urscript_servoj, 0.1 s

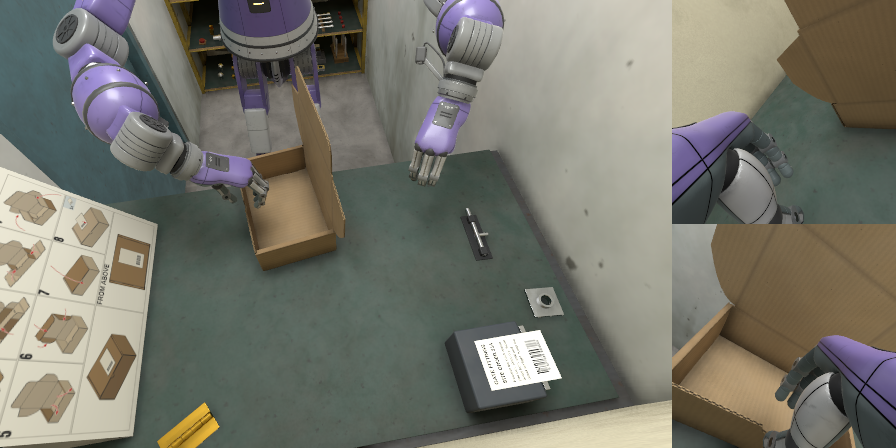R joints 76 23 -64 63 98 -73 -67, 524 -43 965, 0 4 -100, -10 99 4, 32, tips 15 23 124, 21 70 125, 4 71 125, -12 71 122. L joints 49 52 -25 90 69 -67 -15, 533 311 1016, 4 -3 -100, -87 50 -5, 30, tips 15 -25 124, 21 -69 125, 4 -70 126, -12 -70 121. Torso joints 517. Base. Camera 978 122 1557, -53 2 -85, 8 100 -3
servoj([1.3265, 0.4069, -1.1252, 1.0921, 1.7066, -1.2715, -1.1762]) # right
rq_move(169) # right
set_thumb([0.015, 0.023, 0.124]) # right
set_index([0.021, 0.070, 0.125]) # right
set_middle([0.004, 0.071, 0.125]) # right
set_ring([-0.012, 0.071, 0.122]) # right
servoj([0.8549, 0.9142, -0.4370, 1.5700, 1.2118, -1.1615, -0.2621]) # left
rq_move(176) # left
set_thumb([0.015, -0.025, 0.124]) # left
set_index([0.021, -0.069, 0.125]) # left
set_middle([0.004, -0.070, 0.126]) # left
set_ring([-0.012, -0.070, 0.121]) # left
set_torso([0.517])
set_base([0.000, 0.000, 0.0000])

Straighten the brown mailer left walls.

servoj([1.2898, 0.5678, -1.1565, 1.4406, 1.5943, -1.0912, -0.7618]) # right
servoj([0.8547, 0.9136, -0.4379, 1.5688, 1.2110, -1.1613, -0.2626]) # left
rq_move(177) # left
set_index([0.022, -0.069, 0.126]) # left
set_middle([0.004, -0.069, 0.126]) # left
set_ring([-0.012, -0.070, 0.122]) # left
